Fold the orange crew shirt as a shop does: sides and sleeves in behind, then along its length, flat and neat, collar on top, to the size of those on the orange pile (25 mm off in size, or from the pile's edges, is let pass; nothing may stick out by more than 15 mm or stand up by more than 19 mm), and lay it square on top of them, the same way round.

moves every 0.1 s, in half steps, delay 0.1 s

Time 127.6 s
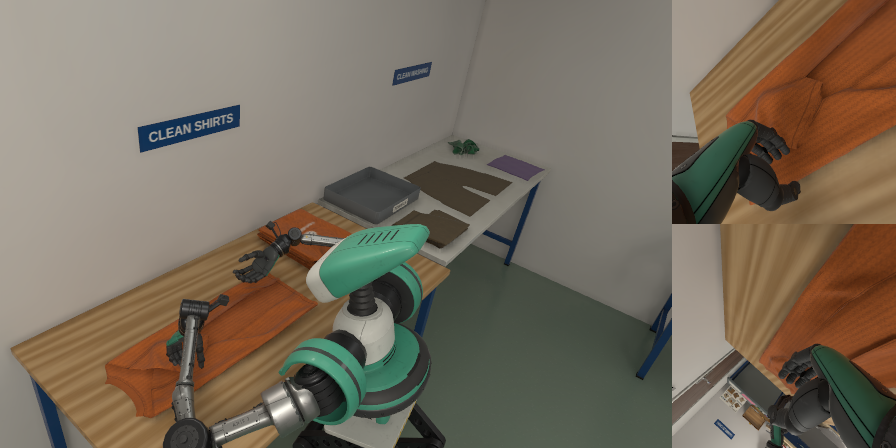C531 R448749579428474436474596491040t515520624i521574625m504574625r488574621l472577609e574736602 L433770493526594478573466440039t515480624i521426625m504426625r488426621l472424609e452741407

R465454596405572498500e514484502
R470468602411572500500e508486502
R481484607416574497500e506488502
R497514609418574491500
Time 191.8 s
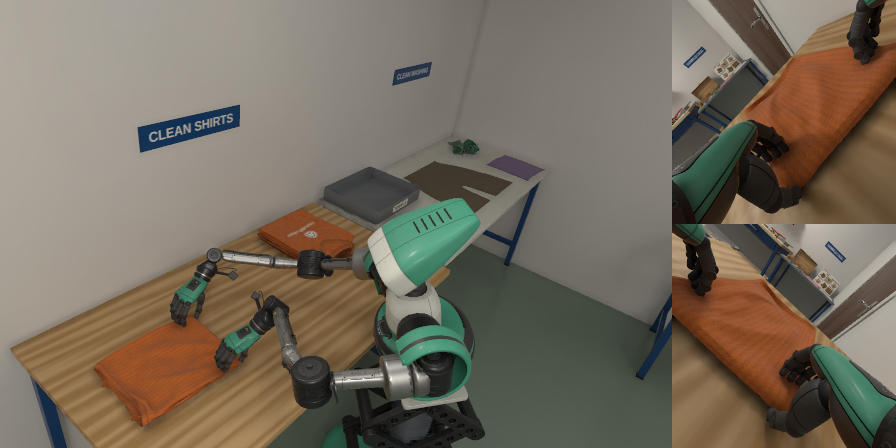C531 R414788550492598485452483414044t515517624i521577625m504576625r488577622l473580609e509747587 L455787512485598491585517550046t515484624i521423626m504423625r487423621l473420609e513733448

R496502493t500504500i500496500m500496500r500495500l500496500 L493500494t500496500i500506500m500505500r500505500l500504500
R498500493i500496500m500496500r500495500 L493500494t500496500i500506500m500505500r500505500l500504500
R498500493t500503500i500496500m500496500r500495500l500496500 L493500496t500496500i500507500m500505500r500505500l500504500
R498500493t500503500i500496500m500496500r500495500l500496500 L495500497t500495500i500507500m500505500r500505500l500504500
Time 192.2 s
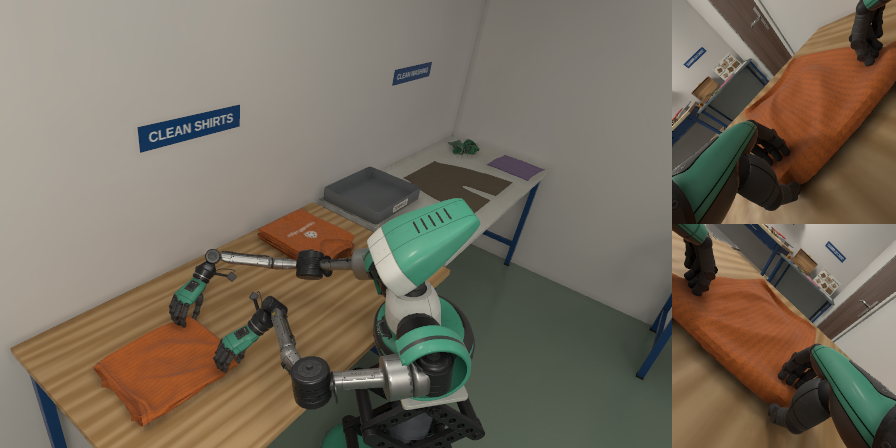C531 R413788549492599485452483414034t515522624i521571625m504571625r488571622l473575609e509747586 L454787512485598491585517550036t515480624i521429626m504429625r487430621l473425609e513733448

R496500493t500503500i500496500m500496500r500494500l500496500 L495500497t500495500i500507500m500505500r500505500l500505500
R496500493t500503500i500496500m500496500r500494500l500496500 L493500496t500495500i500508499m500505500r500505500l500505500
R496498493t500503500i500496500m500496500r500494500l500495500 L493502496t500494500i500508499m500505500r500505500l500505500
R498500493t500504500i500496500m500496500r500494500l500495500 L495502497t500494500i500508500m500505500r500505500l500505500
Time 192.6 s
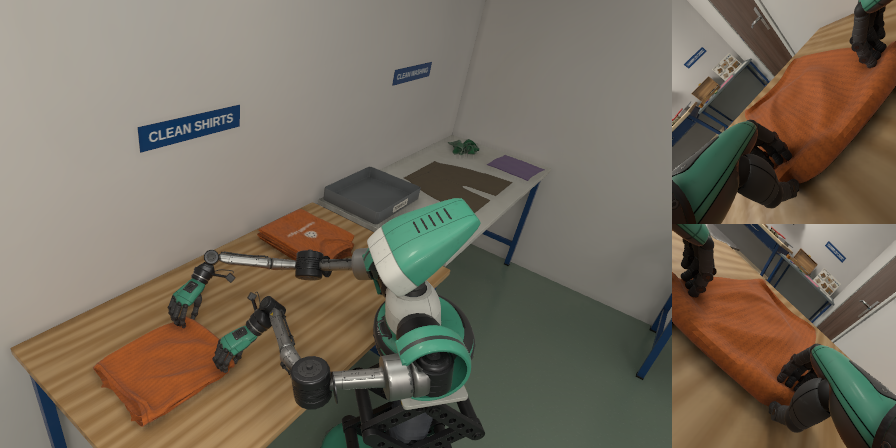C531 R412788548492599485452483414027t515525624i521566625m504566625r488564622l473570610e508746585 L452787511485598491585518550026t515477625i521436626m504435625r487436621l472431609e513733448

R498500493i500496500m500496500r500494500l500495500 L495502497t500493500i500507500m500505500r500505500l500505500
R498500493t499505500i500496500m500495500r500494500l500495500 L493502496t500492499i500508499m500506499r500505500l500506500
R496500493t499505500i500496500m500495500r500494499l500494500 L493502494t500491499i500510499m500506500r500505500l500506500
R496500493t500505500i500496500m500495500r500494499l500494500 L493502494t500496499m500506500r500505500l500506500
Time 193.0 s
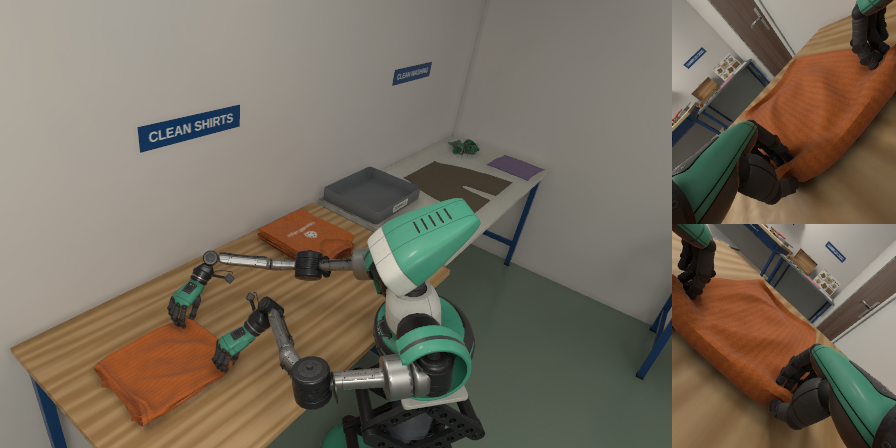C531 R412788546491598485452483414019t515528624i521562625m504561625r488557622l473563610e507746583 L451787510485598491585518550018t515474625i521442627m504440626r487442622l472438609e513733448

R495502495t500506500i500495500m500495500r500494500l500494500 L495502495i500510498m500506500r500505500l500506500
R497500495t500506500i500495500m500495500r500495500l500494500 L495504497i499505498m500507499r500505500l500506500
Rt500507500i500494500m500494500r500495500l500494500 L497504497m500507499r500505500l500506500
Ri500494499m500494499l500494500 Lm500507499r500505500l500506500
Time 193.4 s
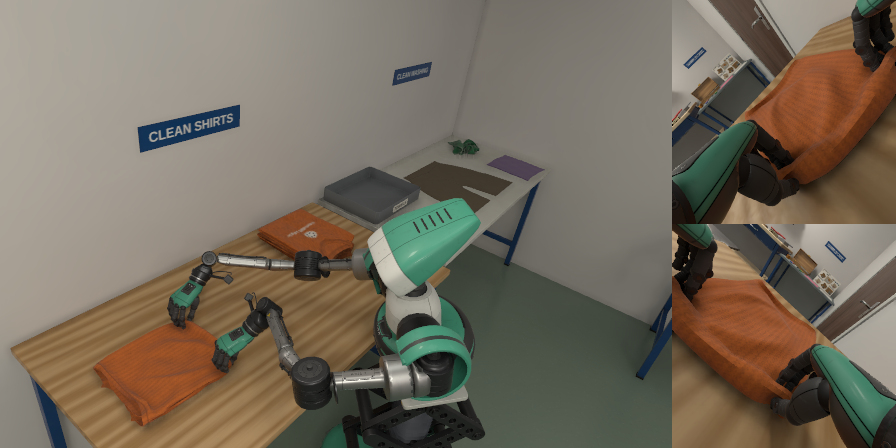C531 R411788545492598485452483414011t515531625i521558626m504557626r487550622l472556610e507745582 L450786509485598491585518550015t515476625i521448626m504445626r487448622l472446610e513733447

Rt500503499i500492499m500493499l500494500 Lt500492499i500503499m500502499
Ri500492499m501492499 Lt501480495i499509497m501505497
Ri500492498 Lt502468490i499515494m501508495
Rt500513497m501496498 Lt503462485i498519491m501511494
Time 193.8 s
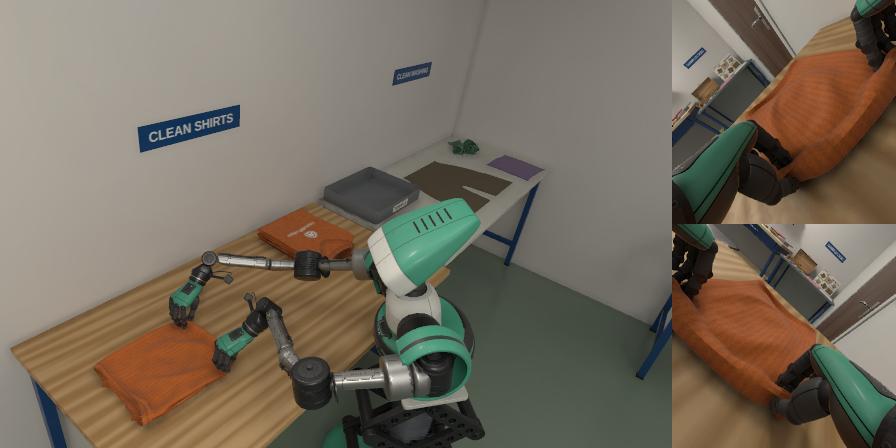C531 R411788545491598485452483414009t516529626i521553626m504552627r487548622l472549610e507745582 L450786509485598491585518550010t516473625i521448626m504447626r487452622l472451610e513733447

Rt501527492i499490496m500493496 Lt502466486m500510495
Rt503538486i498485493m501490494
Rt503540483i498483492m501489494 Lt502467486i497519491m501510495
Rm501488494 Li497520491
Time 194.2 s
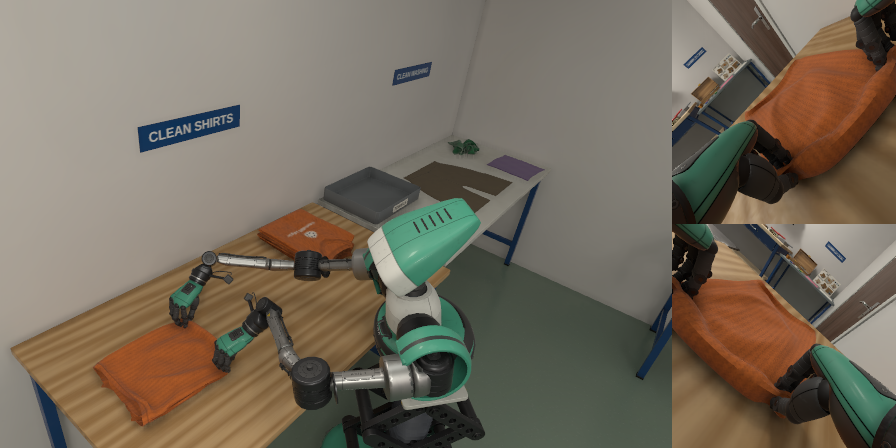C531 R411788545491598485452483414005t516531626i521550625m505552627r487548622l472549610e507745582 L450786509485598491585518550006t517469624i522448626m503448625r487452622l472451610e513733447

Lt502467486m501511495
hold
Ri500479491m501487493 Lt502466486
R498494499 L500498500i497520491
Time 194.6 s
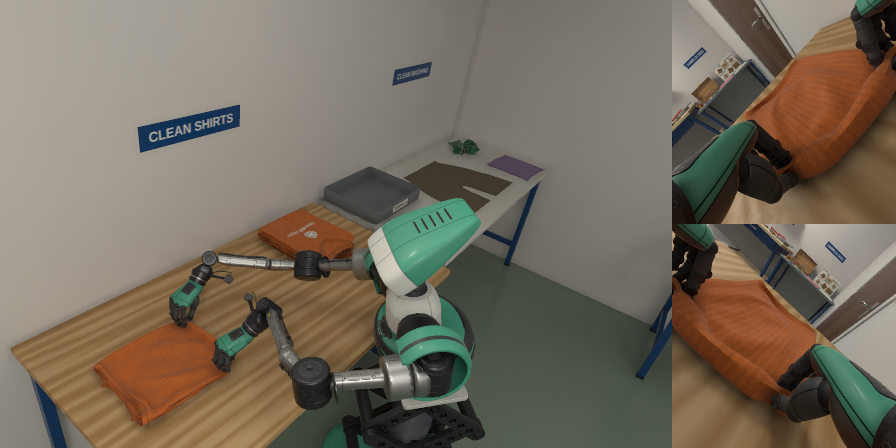C531 R411788545491598485452483414004t516534625i519553626m504553627r487548622l472549610e507745582 L450786509485598491585518550006t517469624i522449626m504448626r487452622l472451610e513733447

R498484499 L500490500498500499500
R498476499498502501500 L501482498t502466486i497521490m501511495
R500472500 L501474498
R500468500 L499468498499500502500t502466486m502512495
